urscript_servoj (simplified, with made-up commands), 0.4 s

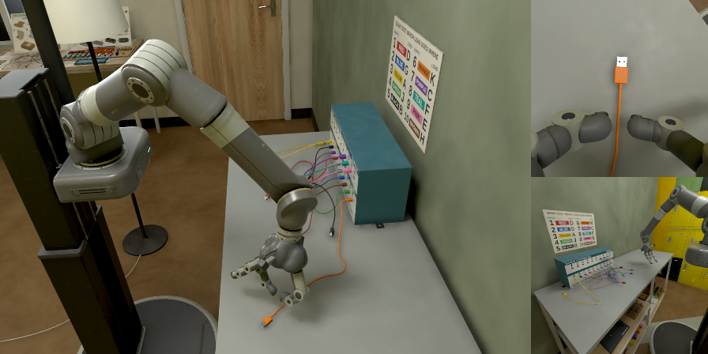R joints 44 55 24 95 148 -56 66, 523 -307 59, -19 -18 -97, -73 68 2, 13, tips 0 -19 158, 30 122 159, 0 17 160, -30 125 157. Torso joints 890. Base. Camera 510 -1015 893, 0 83 -55, 100 -4 -5
servoj([0.7725, 0.9527, 0.4115, 1.6638, 2.5821, -0.9857, 1.1487])
rq_move(233)
set_thumb([0.000, -0.019, 0.158])
set_index([0.030, 0.122, 0.159])
set_middle([0.000, 0.017, 0.160])
set_ring([-0.030, 0.125, 0.157])
set_torso([0.890])
set_base([0.000, 0.000, 0.0000])

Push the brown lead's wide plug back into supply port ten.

servoj([0.8127, 0.8487, 0.4681, 1.6853, 2.6677, -1.0862, 1.1263])
set_index([0.030, 0.125, 0.156])
set_base([0.000, 0.000, 0.0001])
